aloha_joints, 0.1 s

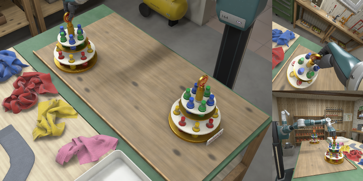R joints 117 48 -124 45 -109 88 -82, 615 -591 274, 16 -9 -98, -22 -97 5, 0, tips 16 39 124, 16 55 126, 6 45 63, -10 43 56, -22 42 51. Torso joints 616. Base. Camera 1460 466 1193, -53 -41 -74, -61 79 0
[2.036, 0.839, -2.166, 0.790, -1.902, 1.529, -1.423, 0.00, 0.016, 0.039, 0.124, 0.016, 0.055, 0.126, 0.006, 0.045, 0.063, -0.010, 0.043, 0.056, -0.022, 0.042, 0.051, 0.616, 0.000, 0.000, 0.000]

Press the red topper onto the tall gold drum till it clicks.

[2.007, 0.843, -2.168, 0.786, -1.894, 1.513, -1.416, 0.00, 0.018, 0.062, 0.115, 0.020, 0.030, 0.114, 0.006, 0.045, 0.062, -0.010, 0.043, 0.056, -0.022, 0.042, 0.051, 0.616, 0.000, 0.000, 0.000]
